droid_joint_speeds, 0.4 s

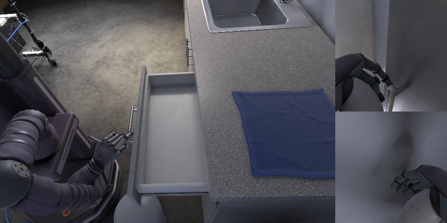R joints 3 -41 22 130 42 33 56, 376 -57 1156, 29 95 -9, 86 -30 -41, 114, tips 15 -24 137, 21 109 141, 4 109 141, -13 110 136, -28 111 118. L joints 15 48 -38 135 95 -99 -8, 55 536 793, -77 60 -23, 0 -36 -93, 38, tips 15 -4 140, 15 -79 141, 6 -35 80, -9 -32 70, -22 -32 63. Torso joints 343. Camera 465 734 1489, -61 -6 -79, 0 100 -7

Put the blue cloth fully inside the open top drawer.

[0.00, 0.00, 0.00, 0.00, 0.00, 0.00, 0.00, 0.00, 0.000, 0.000, 0.000, 0.000, 0.000, 0.000, 0.000, 0.000, 0.000, 0.000, 0.000, 0.000, 0.000, 0.000, 0.000, -0.38, -0.16, -0.06, 0.04, 0.20, -0.05, -0.25, 0.67, 0.000, 0.000, 0.000, 0.000, 0.000, 0.000, 0.000, 0.000, 0.000, 0.000, 0.000, 0.000, 0.000, 0.000, 0.000, -0.001]
